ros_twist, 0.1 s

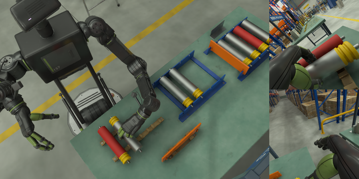R 483 -147 422, 42 62 -67, 86 -50 8, 96, tips 15 -12 123, 21 106 124, 4 106 125, -13 107 122, -28 104 102. L 508 92 52, 6 -37 -93, -16 91 -38, 43, tips 15 -18 125, 23 -76 125, 6 -76 125, -10 -40 60, -21 -40 54. Base. Camera 907 37 1240, -44 16 -88, 50 86 -9

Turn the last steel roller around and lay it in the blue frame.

right_twist: {linear: {x: 0.000, y: 0.000, z: 0.000}, angular: {x: 0.00, y: 0.00, z: 0.00}}
right_gripper: {position: 0.096}
right_thumb: {thumb_x: 0.000, thumb_y: 0.000, thumb_z: 0.000}
right_index: {index_x: 0.000, index_y: 0.000, index_z: 0.000}
right_middle: {middle_x: 0.000, middle_y: 0.000, middle_z: 0.000}
right_ring: {ring_x: 0.000, ring_y: 0.000, ring_z: 0.000}
right_little: {little_x: 0.000, little_y: 0.000, little_z: 0.000}
left_twist: {linear: {x: -0.011, y: 0.039, z: 0.197}, angular: {x: 0.01, y: 0.02, z: 0.13}}
left_gripper: {position: 0.028}
left_thumb: {thumb_x: 0.000, thumb_y: 0.000, thumb_z: 0.000}
left_index: {index_x: 0.000, index_y: 0.000, index_z: 0.000}
left_middle: {middle_x: 0.000, middle_y: 0.000, middle_z: 0.000}
left_ring: {ring_x: 0.000, ring_y: 0.000, ring_z: 0.000}
left_little: {little_x: 0.000, little_y: 0.000, little_z: 0.000}
cmd_vel: {linear: {x: 0.000, y: 0.000}, angular: {z: 0.00}}
